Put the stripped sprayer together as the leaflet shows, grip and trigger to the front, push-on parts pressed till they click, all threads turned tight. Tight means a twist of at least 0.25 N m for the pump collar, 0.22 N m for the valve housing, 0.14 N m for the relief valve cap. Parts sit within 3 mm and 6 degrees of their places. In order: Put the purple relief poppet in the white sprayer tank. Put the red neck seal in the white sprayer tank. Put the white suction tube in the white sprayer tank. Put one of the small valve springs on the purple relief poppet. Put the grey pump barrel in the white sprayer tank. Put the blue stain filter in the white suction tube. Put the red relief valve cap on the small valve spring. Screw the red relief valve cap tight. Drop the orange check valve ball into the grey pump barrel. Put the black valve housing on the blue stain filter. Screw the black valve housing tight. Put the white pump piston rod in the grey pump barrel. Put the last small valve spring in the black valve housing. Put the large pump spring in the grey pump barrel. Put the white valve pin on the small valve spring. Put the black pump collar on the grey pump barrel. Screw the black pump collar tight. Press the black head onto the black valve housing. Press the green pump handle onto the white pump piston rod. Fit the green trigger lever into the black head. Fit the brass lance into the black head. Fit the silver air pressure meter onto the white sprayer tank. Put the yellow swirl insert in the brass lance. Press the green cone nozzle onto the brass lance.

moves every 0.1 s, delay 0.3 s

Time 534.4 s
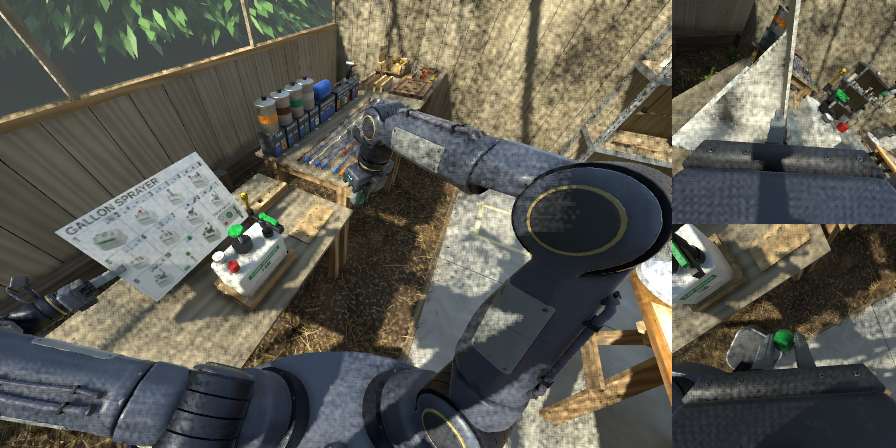C549 R513607361488598517582500558027e558539280 L344647329553515583577450460003e371586259 E500549

L501525499
L502521499
L502515499
L502507499
L502502499
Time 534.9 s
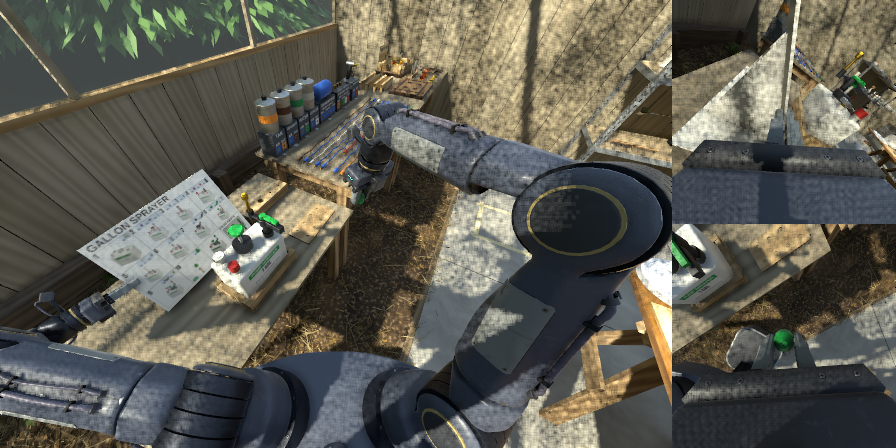C549 R513607361488598517582500558027e558539280 L344665328552515584577450461003e367599260 E500549

hold
hold
L501499499500500500540
L501499499500500500540
L502500499500500500540
L502500499500500500540
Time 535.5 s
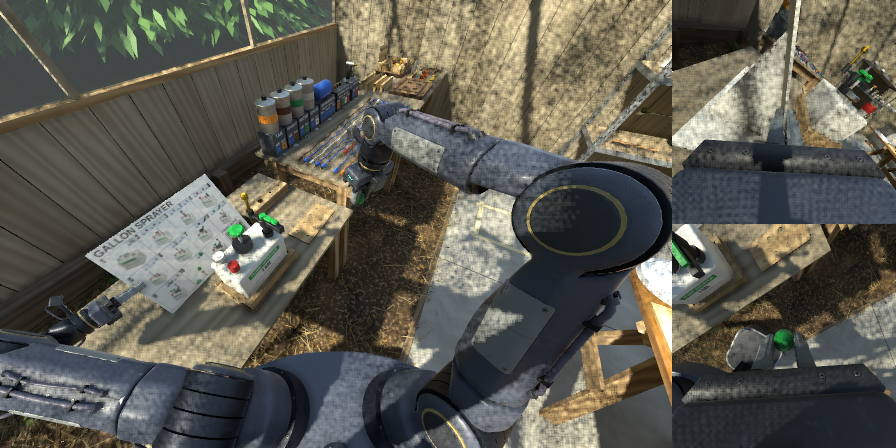C549 R513608361488598517582500558027e558539280 L344669328552515584577450461003e366603260 E500549

L502499499500500500540
L501499499500500500531
hold
hold
hold
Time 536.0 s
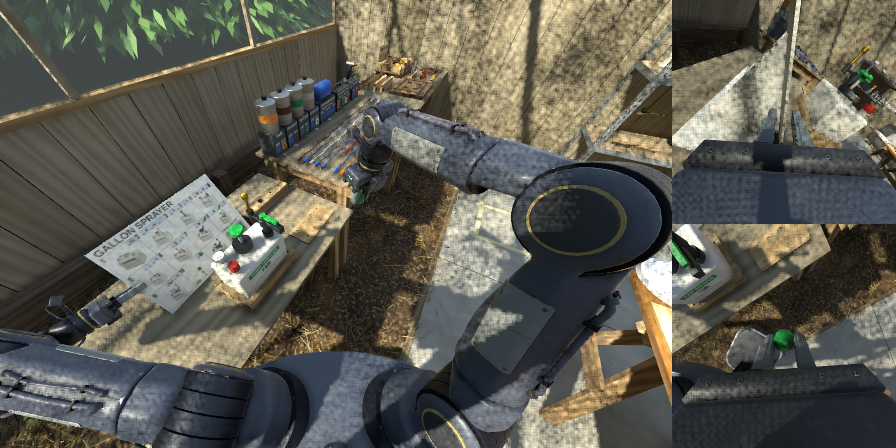C549 R513608361488598517582500558027e558539280 L344669328552515584577450461028e366603260 E500549

hold
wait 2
R501501499500513500500 L494497486
R502501500500526500500 L486493473
R501500500500531500500 L485483471
R502500500501532500500 L490470479499500501500
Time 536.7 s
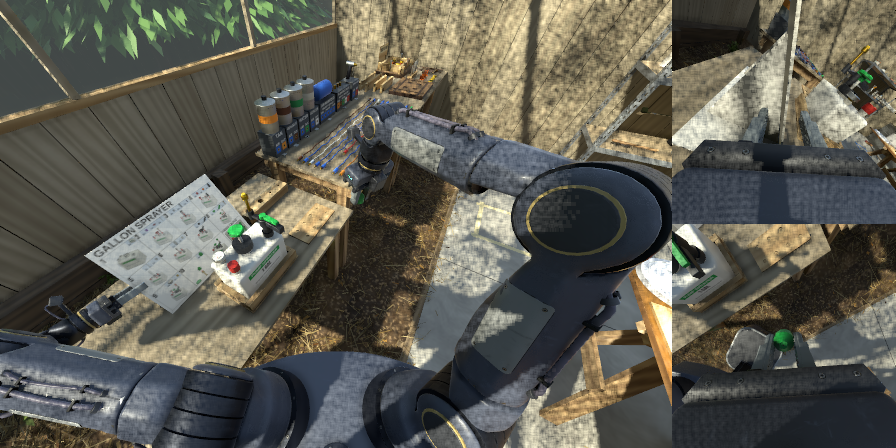C549 R513608361488598517582500558027e558539280 L344669328552515584577450461045e366603260 E500549

R503501500501532500500 L497456489
R503501500500530501500 L503447497499500502500
R502500500500519500500 L509445502498500502500
L515447506496500503500
L525457511487500508500
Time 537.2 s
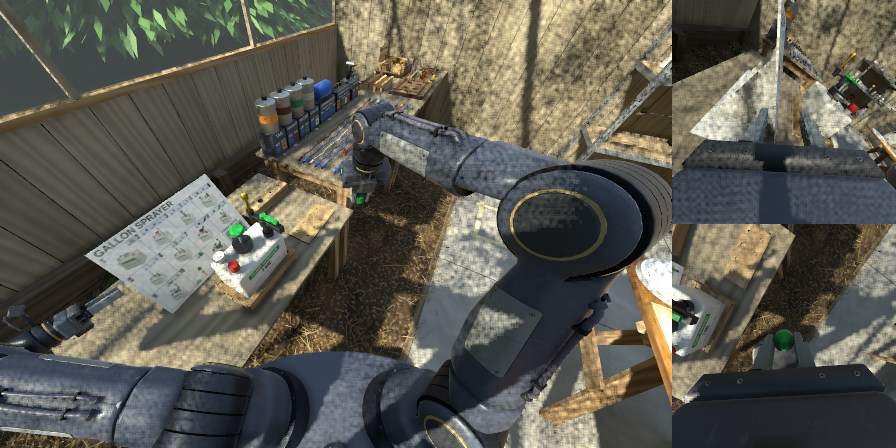C549 R514608361499598521600500508027e552538279 L338657318552516584578450462045e367596255 E500549

R501501498500500501500 L535467516478500513500
L542475518473500516500
L543480518473500516500
L544479518473500516500
L543480516474500516500
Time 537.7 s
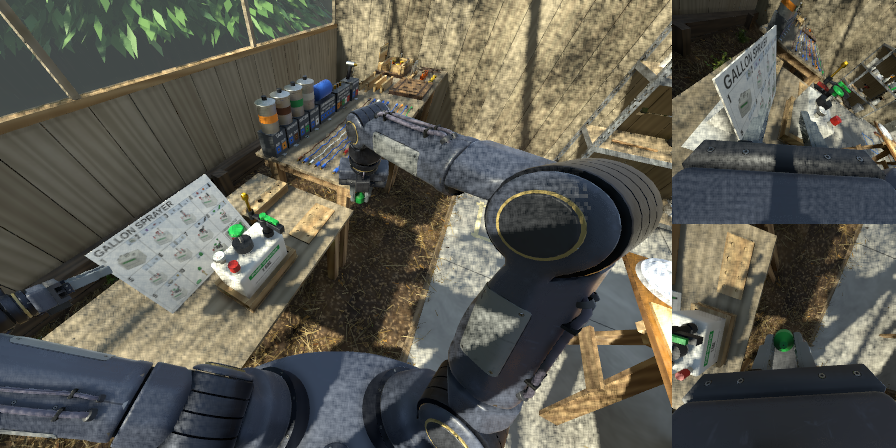C549 R514608362502598521600500491027e550538279 L348633323548538579584453471045e383565257 E500549

L544479516474500516500
L544478516473500516500
L543478516473500516500
R501500499 L542477516473499516500
L541476516474499516500
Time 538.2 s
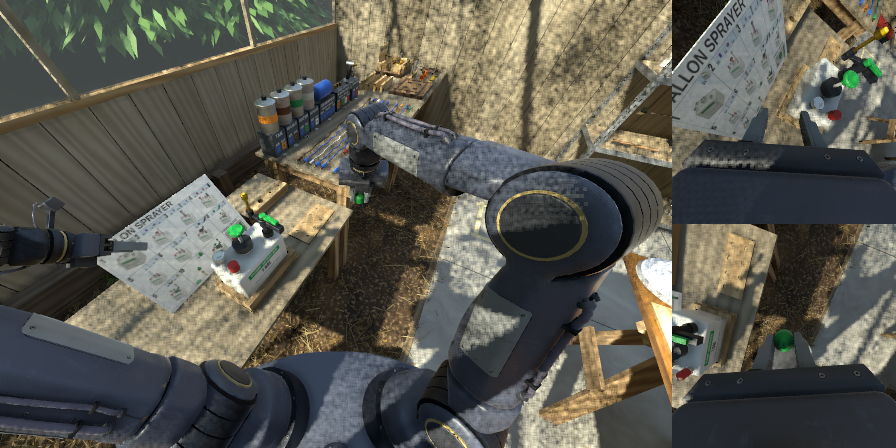C549 R513608362502598521600500491027e550538279 L370623332530582549595470491045e409542256 E500549

L540476515475499515500
L525486508485499510500
L509495502494499504500
hold
hold
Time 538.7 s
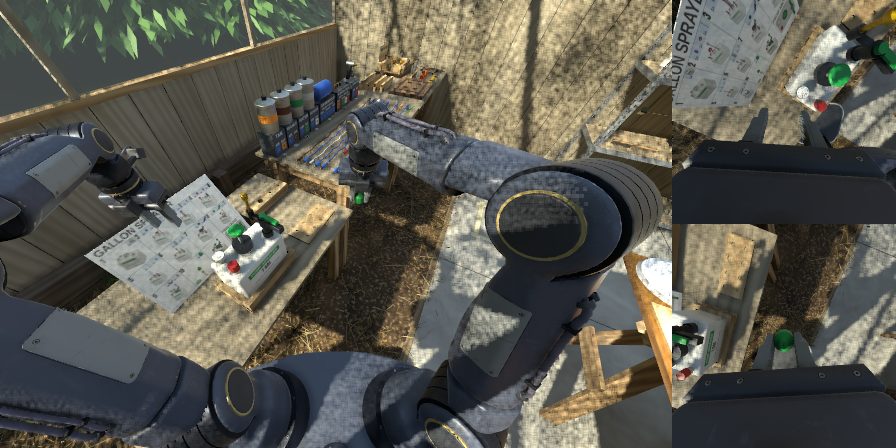C549 R513608362502598521600500491027e550538279 L391610341503600505600497500045e414541262 E500549

hold
hold
R502501499 L502501498
R503501498
hold
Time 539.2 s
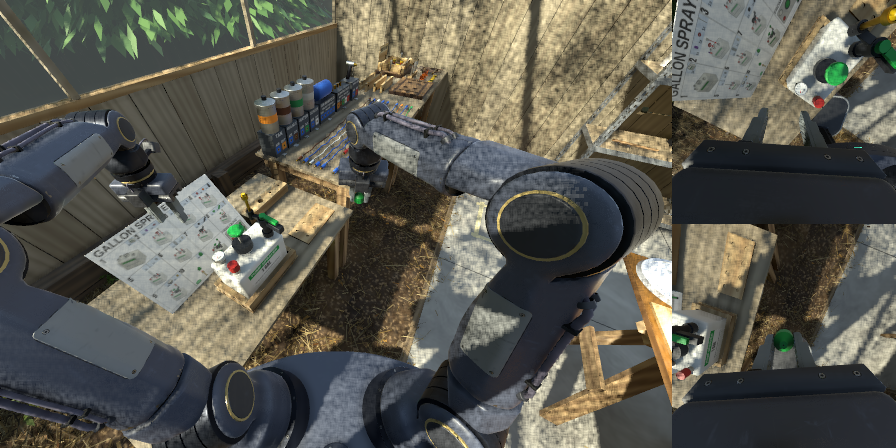C549 R513608361502598521600500491027e550538279 L393609342500600500600500501045e414541265 E500549

hold
hold
B501499502
B503496508
L502500499 B506492517
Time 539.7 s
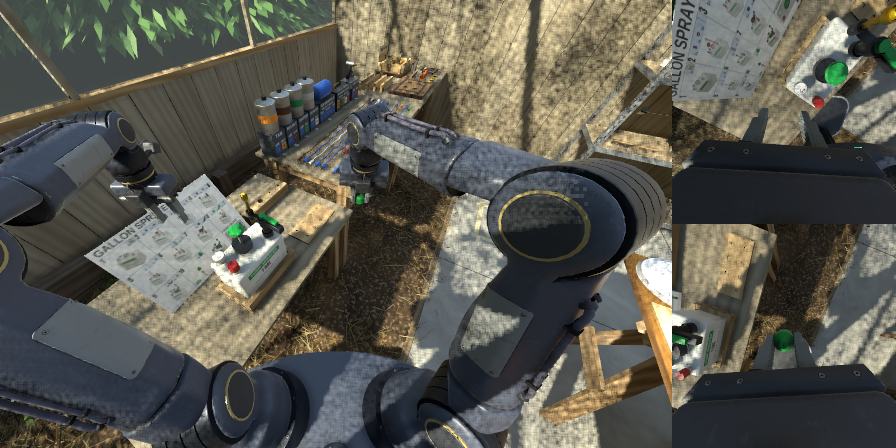C549 R514608361501598521600500491027e550538279 L393609342500600500600500501045e414541265 E500549

B510488526
B514483535
B517480543
B520476552
B524473560
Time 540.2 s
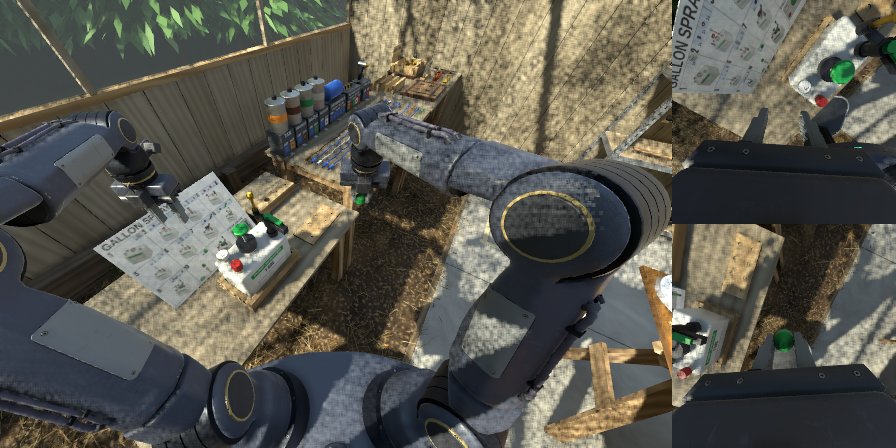C549 R514608361502598521600500491027e551538277 L394610342500600500600500501045e415541264 E500549

B525470564
B529468571
L499502500 B531466577
B534464581
B534463582
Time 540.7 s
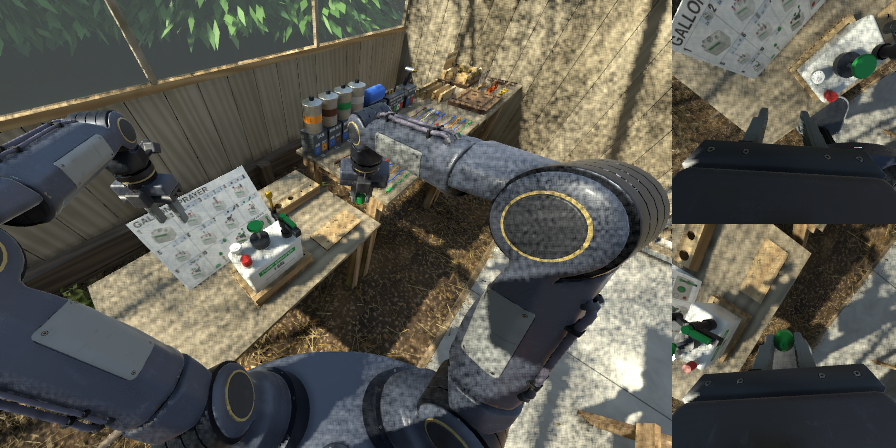C549 R514608361501598521600500491027e550538276 L394609342500600500600500501045e413541266 E500549

B535462585
B534462585
B533463581
B533465579
B532467575
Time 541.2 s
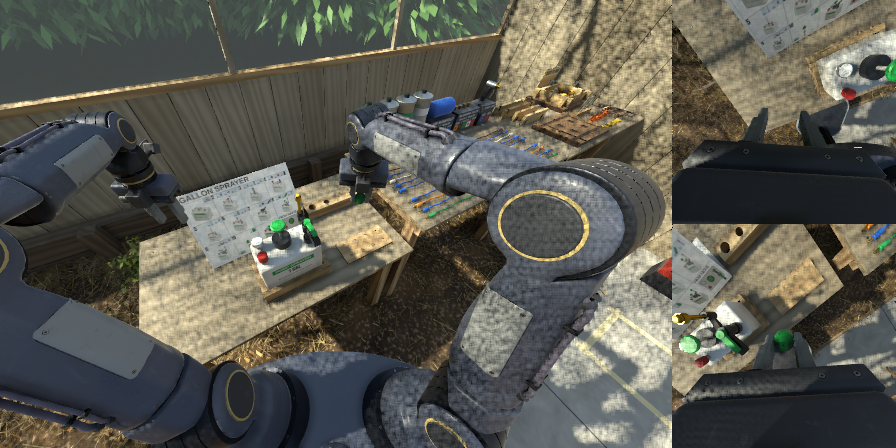C549 R513608361502598521600500491027e549538276 L393610342500600500600500501045e413541266 E500549

B530468572
B526470566
B524473559
B521475553
B516479544
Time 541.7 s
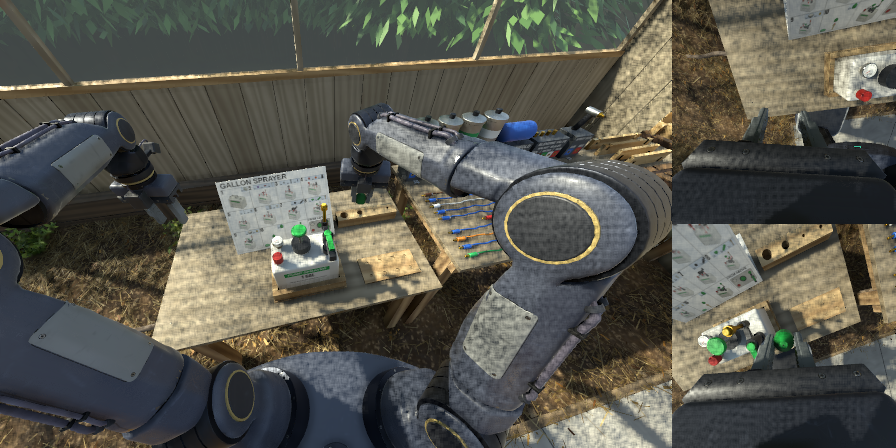C549 R514608361501598521600501491027e550538275 L394609341500600500600500500045e414541264 E500549

B513483535
B511488527
B507493517
B503497508
hold
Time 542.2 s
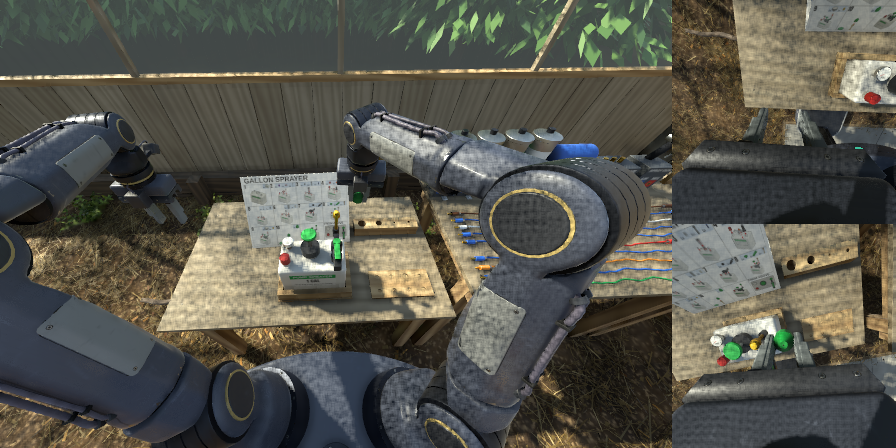C549 R512608363502598521600500491027e546538281 L391610344500600500600500501045e411541268 E500549

hold
hold
hold
R487504498500497500500 L523503495503500500500
R474508497500493500500 L545507490506500500500
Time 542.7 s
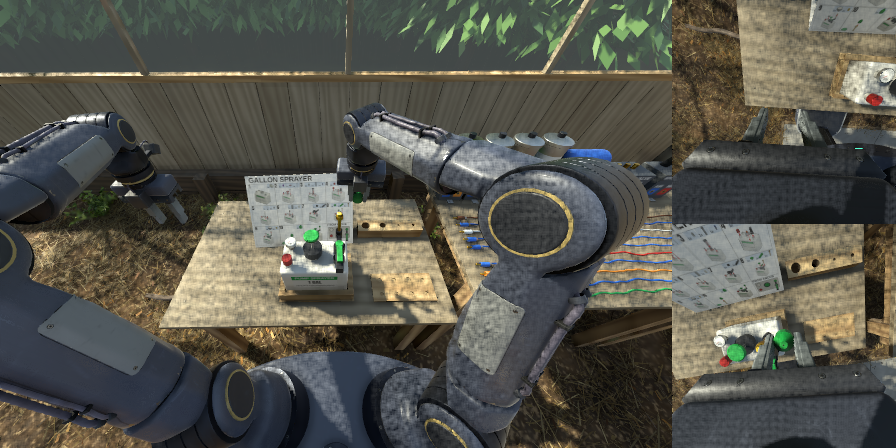C549 R512608363502598521600500491027e547538282 L392610344500600500600500501045e412542268 E500549

R471509497500492500500 L555508488508500500500
R476508498500494500500 L555509488508500500500
R485506499500496500500 L556509489508500500500
R494502499 L554508489507500500500
L555508489507500500500
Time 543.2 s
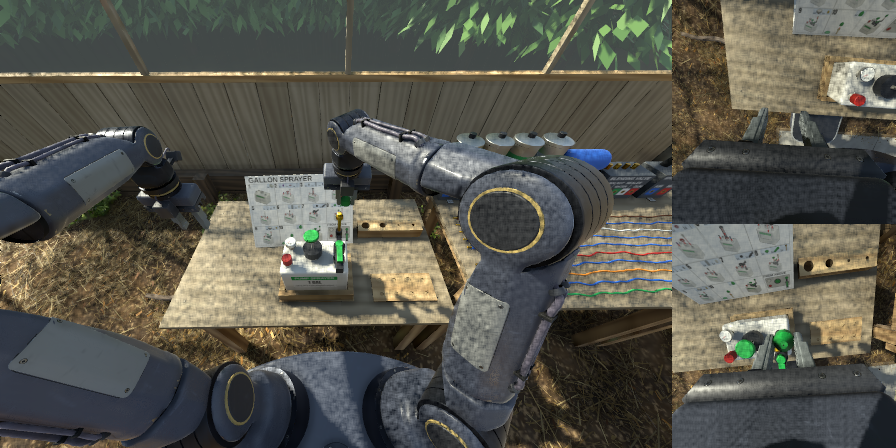C549 R502611363500598520600500500027e543539284 L409613341500600509600500501045e415539260 E500549

L555509489507500500500
L554509489508500499500
L554508489508500499500
L554508488507500499500
L555509488507500500500
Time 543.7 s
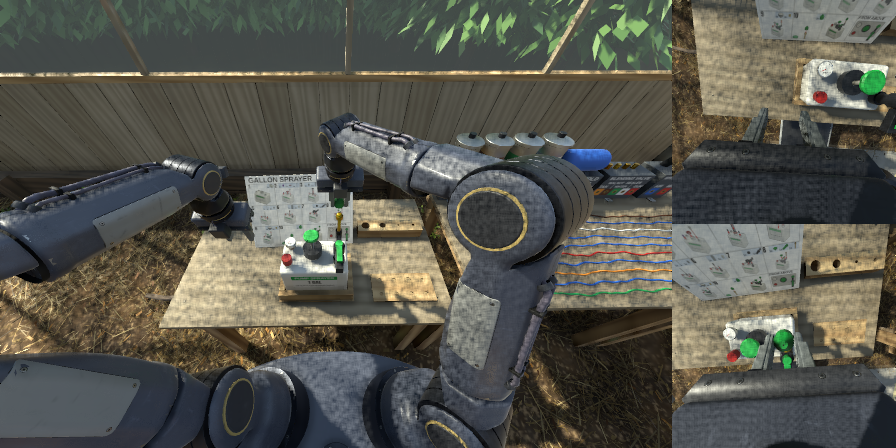C549 R499613363500598520600500502027e540540286 L438618335499598522600501501045e417537251 E500549

L554509489507500500500
L555509489508500499500
L555509489508499499500
L555509489508499500500
L553511489507500500500
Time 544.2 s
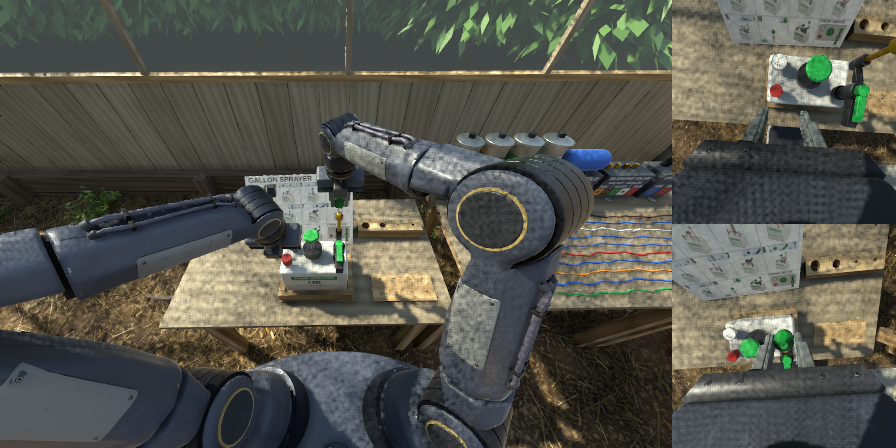C549 R499613363500598520600500502027e540540286 L466623330499594535600501501045e418537255 E500549

L552515489507500499500
L541520493506500499500
L530525499504500499500
L515525505
L504522509
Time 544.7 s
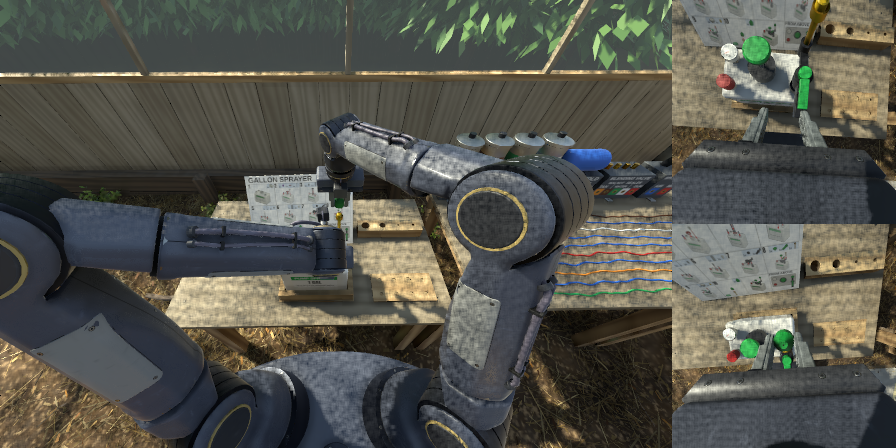C549 R499613363500598520600500502027e540540286 L494630325499588548600501501045e429537273 E500549

L499517509501500500500e507507516
L499513507
L500507504
L500502501
hold
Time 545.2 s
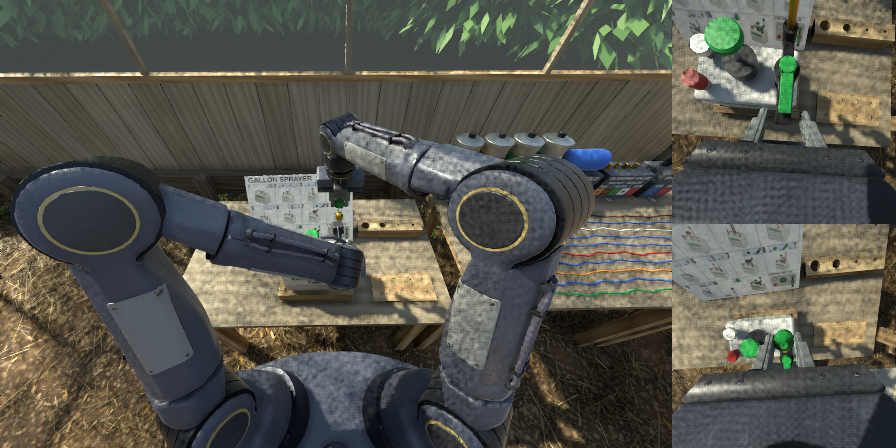C549 R499613363500598520600500502027e540540286 L499641328499587550600500501045e441540285 E500549

L500499499500500500460
L500499499500500500460
L500499499500500500460
hold
L500499499500500500466
hold
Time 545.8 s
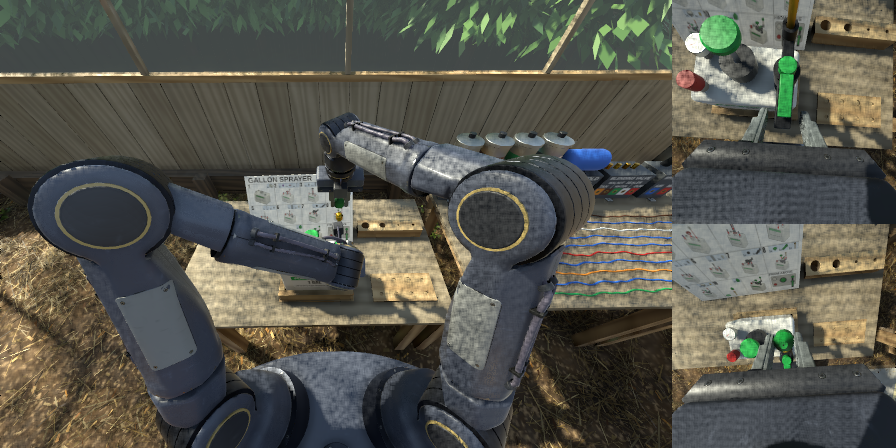C549 R499613363500598520600500502027e540540286 L499643329499587550600500501041e442541287 E500549

hold
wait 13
R498498499
hold
hold
hold
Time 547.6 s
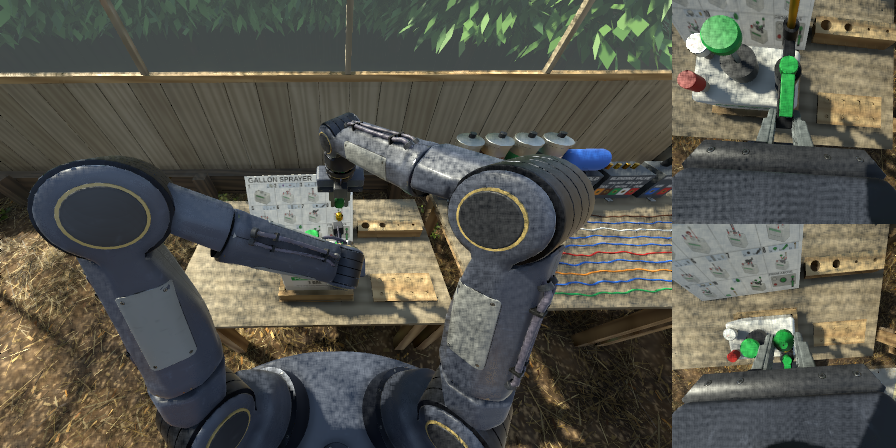C549 R499613363500598520600500502027e540540286 L499643329499587550600500501021e442541287 E500549

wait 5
R501501493
R502503488
R502504486501500500500
R502504487
R501503491
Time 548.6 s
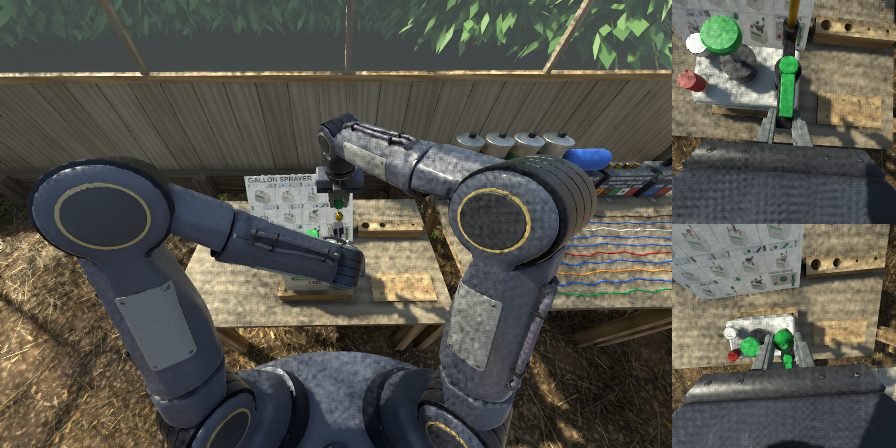C549 R499613361500598520600500502027e540540285 L499643329499587550600500501021e442541287 E500549

R500503496
R500505499
R500507499
R500507499
R500507499
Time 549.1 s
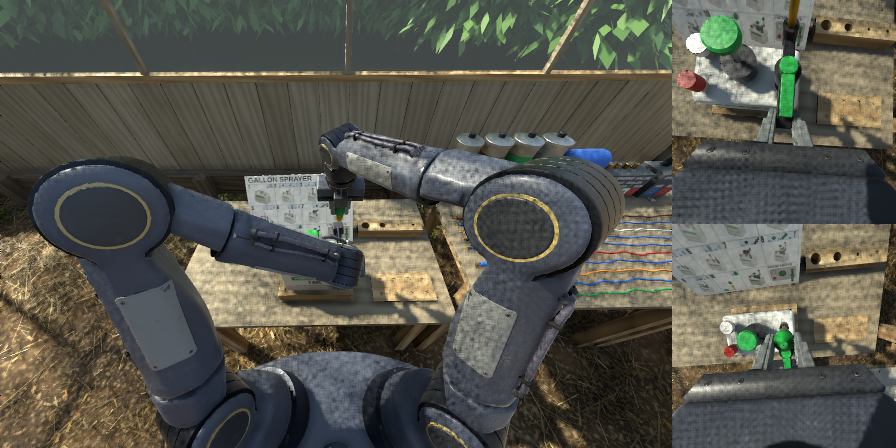C549 R499615357500598521600500502027e542538282 L499643329499587550600500501021e442541287 E500549

hold
hold
hold
R500505498 L501502499
R500510498 L501505499
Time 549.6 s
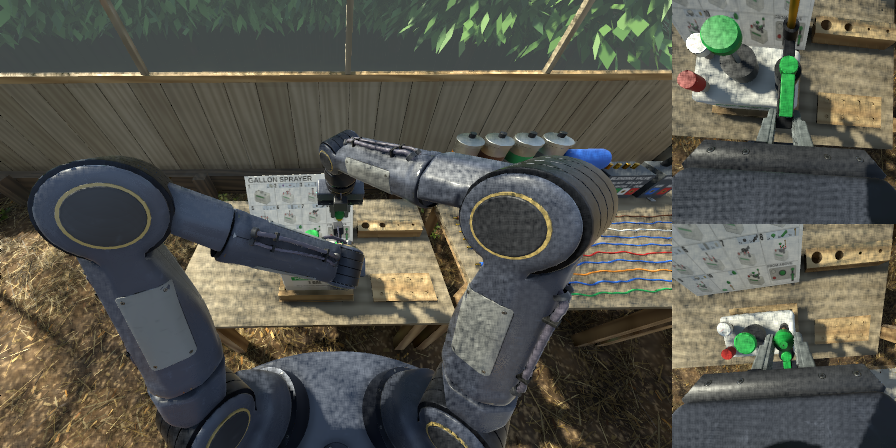C549 R499618357500598521600500502027e542539283 L499643329499587550600500501021e442541287 E500549

R500514498 L500508499
R501517499 L500510499
R501516499 L500510499
hold
hold
R501504500 L500504499
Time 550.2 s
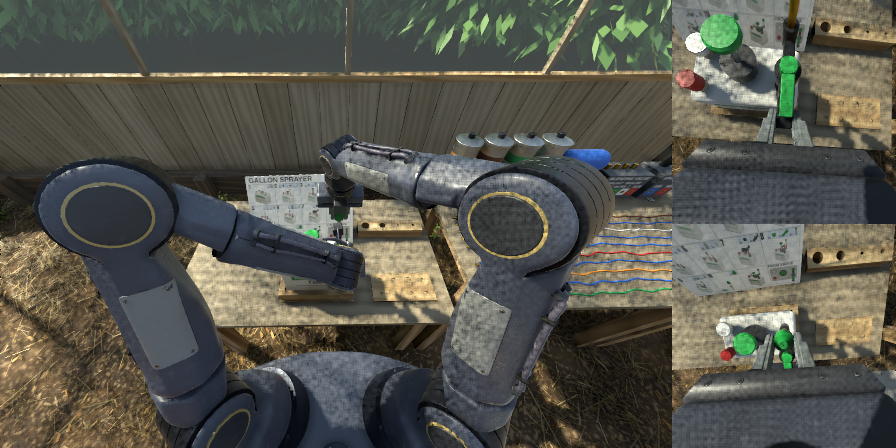C549 R499620358499597523600500502027e542539284 L499643330499586551600500502021e442541288 E500549

R501497499 L500500499
R501495499 L500499499
hold
hold
hold
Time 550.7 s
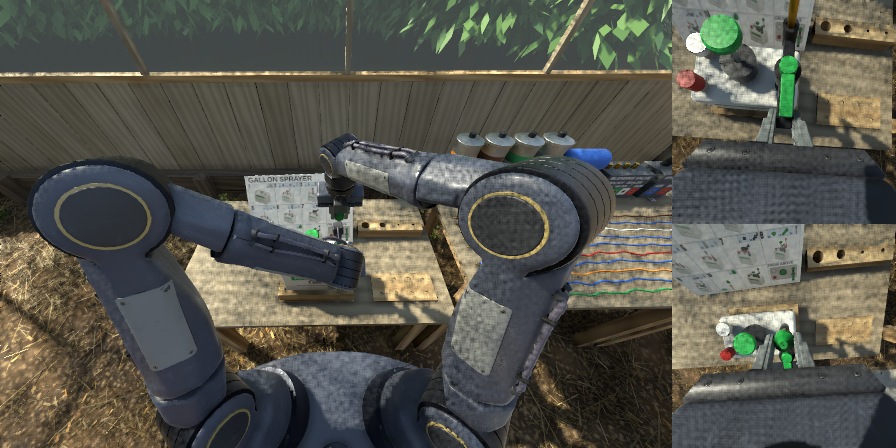C549 R499620357499598521600500502027e542539283 L499642329499586551600500502021e442541287 E500549

hold
hold
L500499499
L499499499
hold
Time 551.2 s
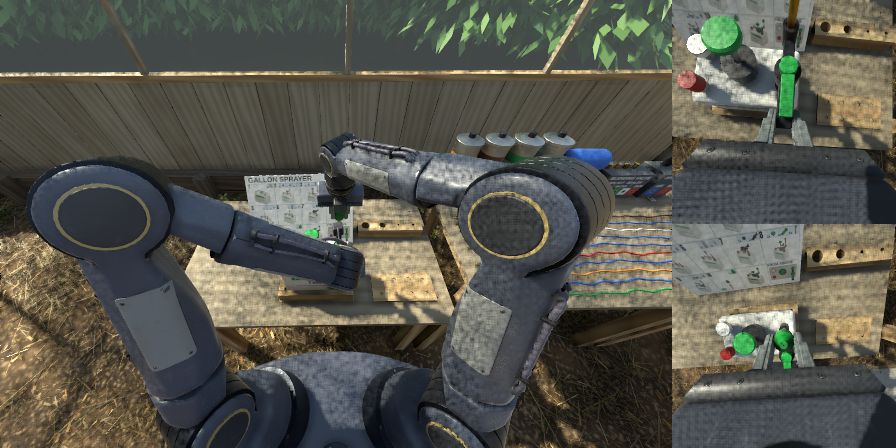C549 R499620357500598521600500502027e542539283 L499642329499586551600500501021e442541287 E500549

hold
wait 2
R501501498
R501504498500500500511 L500500498499500500523
R500504499 L500500499
R500503499
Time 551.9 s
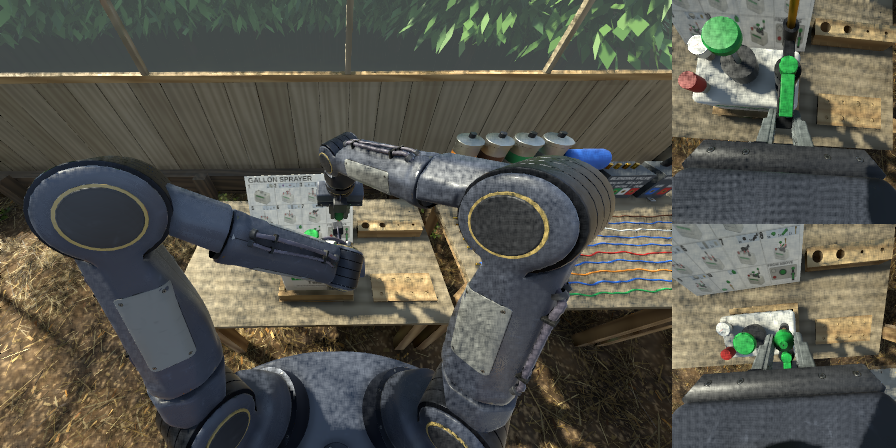C549 R499619357499598521600500502027e542539283 L499642329499586551600500501021e442541286 E500549

hold
hold
hold
hold
hold
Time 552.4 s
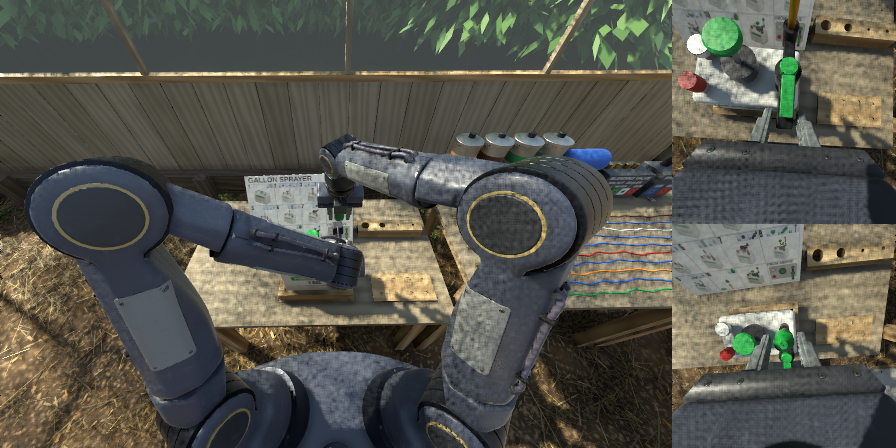C549 R499621357499598521600500502038e541539283 L499642329499587550600500501041e441541287 E500549

R500485499 L500488492
R502472499 L499475486
R513468496499500500500 L492468485499500499500
R528473494498500500500 L481469491497500500500
R541482493497500500500 L466474500495500500500
R549490492497501500500 L454480507493500500500
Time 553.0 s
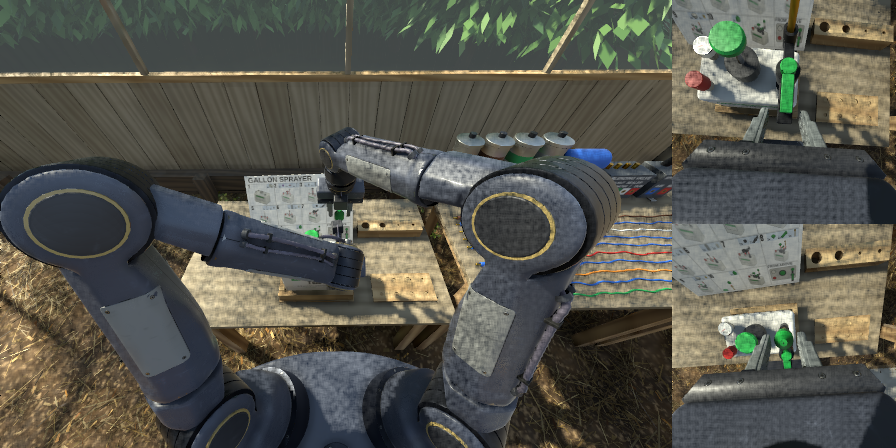C549 R499615357499598521600500502038e542538282 L499637326499586550600500501044e439539283 E500549

R552498491497501500500 L447487509493500500500
R553503491496500499500 L446491510493500500500
R553505491496500499500 L445492510492500501500
R552504491496500500500 L446492510492500501500
R553504491496501500500 L445492509492500501500
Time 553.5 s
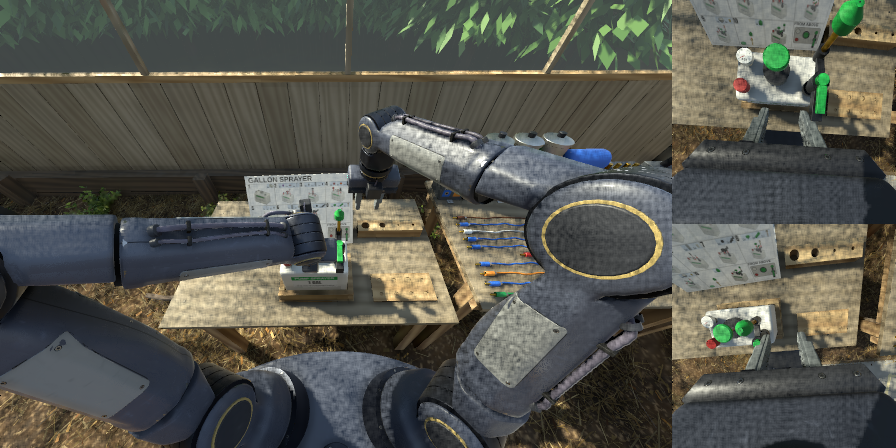C549 R520607354499599517600501501038e555536275 L480625327500591542600499501044e422537264 E500549

R554504491496501500500 L445492509493500500500
R552504491496500500500 L446492509493501500500
R551504491496500499500 L446492509493501501500
R552504491497500499500 L446492510492500501500
R552504491497501500500 L446492509492500501500
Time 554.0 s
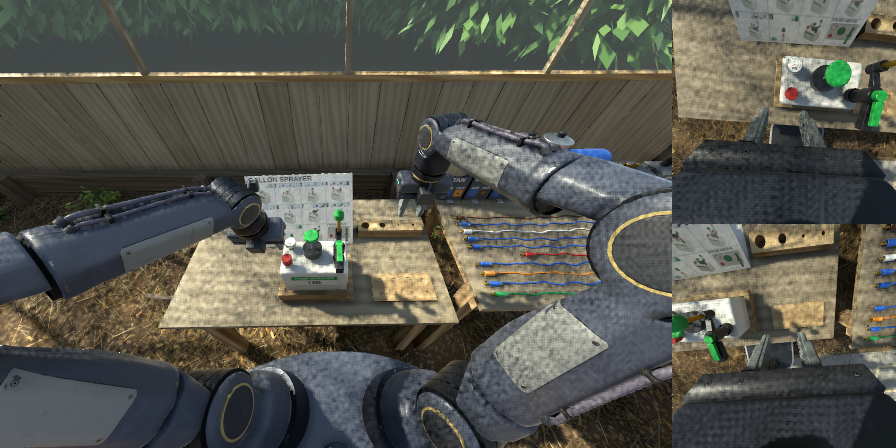C549 R548610350499600509600501501038e565536269 L451621333500596529600499502044e417537251 E500549

R552504491496501500500 L446492509493500501500
R549504492496500499500 L445492509493500500500
R530503495 L445492509492501500500
R511501497 L445492509492501501500
L445492509493500501500
